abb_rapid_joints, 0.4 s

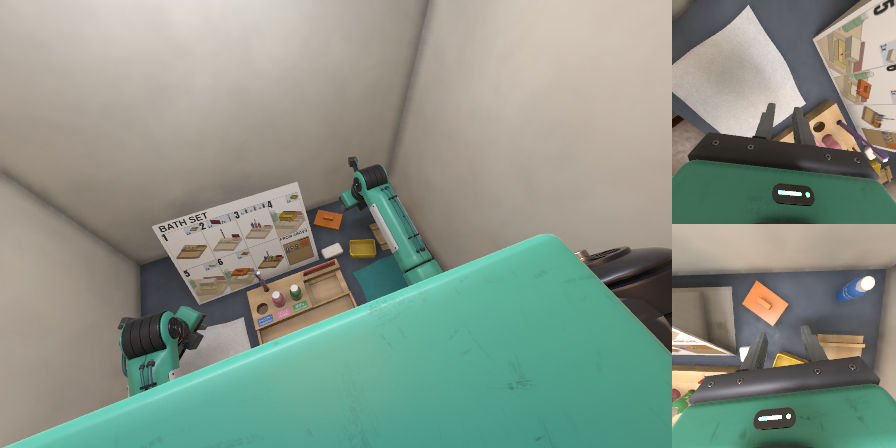R joints 12 9 -3 92 12 -82 -7, 613 -272 159, 36 8 -93, 19 -98 -1, 50. L joints -17 4 -2 123 3 -93 50, 375 255 158, 21 0 -98, 70 -69 15, 26. Torso joints 929. Base. Head -21 57. Camera 117 -26 888, 51 -20 -84, -36 -93 0
T_ROB_R: MoveAbsJ [12.0,8.6,-3.5,91.7,12.3,-81.6,-6.7], vmax, fine, tool0;
T_ROB_R: g_MoveTo 49.7;
T_ROB_L: MoveAbsJ [-17.4,4.2,-1.8,122.8,3.0,-93.3,49.8], vmax, fine, tool0;
T_ROB_L: g_MoveTo 25.9;
Set_torso [929.3];
Set_base [0.0,0.0,0.0];
Set_head [-21.2,57.0];

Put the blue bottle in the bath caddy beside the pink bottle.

T_ROB_R: MoveAbsJ [21.0,13.5,1.8,77.7,15.7,-77.5,-8.7], vmax, fine, tool0;
